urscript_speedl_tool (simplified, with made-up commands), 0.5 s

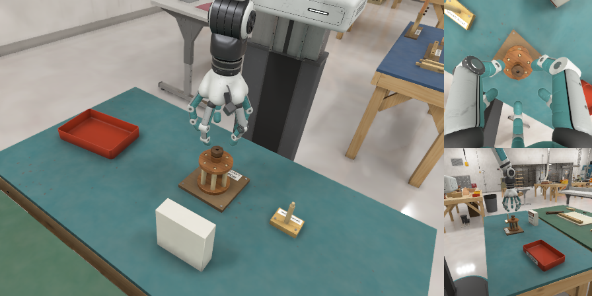R 35 429 594, 0 100 0, -66 0 75, 79, tips 0 -48 147, 46 -15 147, 28 38 147, -28 38 146, -46 -14 147. Camera 617, 6 63 77, 100 -10 0

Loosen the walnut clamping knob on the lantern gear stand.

speedl(in_tool([-0.001, -0.002, 0.023, 0.00, 0.00, 0.39]), a=5)
rq_move(142)
set_thumb([0.000, 0.012, 0.000])
set_index([-0.012, 0.004, 0.000])
set_middle([-0.006, -0.011, -0.001])
set_ring([0.006, -0.011, -0.001])
set_little([0.013, 0.004, 0.000])
